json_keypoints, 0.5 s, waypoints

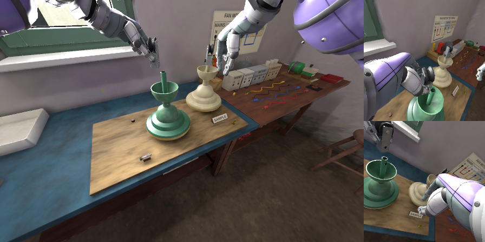R 536 -244 294, 0 0 -100, 100 0 0, 9, tips 15 30 124, 15 64 125, 6 44 74, -10 40 66. L 629 -44 321, -18 -58 -79, -96 29 0, 9, tips 15 -30 124, 15 -64 125, 7 -44 63, -10 -42 56. Base. Camera 201 -22 422, 72 -19 -67, -26 -97 0
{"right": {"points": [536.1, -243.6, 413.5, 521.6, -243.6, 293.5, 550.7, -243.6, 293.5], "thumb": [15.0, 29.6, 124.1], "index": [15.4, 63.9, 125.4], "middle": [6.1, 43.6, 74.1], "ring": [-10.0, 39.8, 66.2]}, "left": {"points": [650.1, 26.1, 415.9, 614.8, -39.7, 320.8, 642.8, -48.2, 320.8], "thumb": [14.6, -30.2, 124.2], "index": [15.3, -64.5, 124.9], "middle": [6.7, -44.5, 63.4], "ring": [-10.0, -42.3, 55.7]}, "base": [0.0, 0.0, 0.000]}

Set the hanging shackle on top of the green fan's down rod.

{"right": {"points": [536.2, -243.4, 413.6, 521.5, -243.3, 293.6, 551.3, -243.3, 293.6], "thumb": [15.5, 28.8, 124.8], "index": [15.2, 64.6, 125.5], "middle": [6.1, 43.4, 73.8], "ring": [-10.0, 39.7, 66.3]}, "left": {"points": [636.7, 4.0, 415.9, 606.1, -63.5, 321.1, 625.3, -69.2, 321.1], "thumb": [16.7, -49.4, 118.2], "index": [18.3, -46.7, 119.0], "middle": [6.7, -44.5, 63.3], "ring": [-9.9, -42.3, 55.7]}, "base": [-0.1, -0.2, 0.000]}
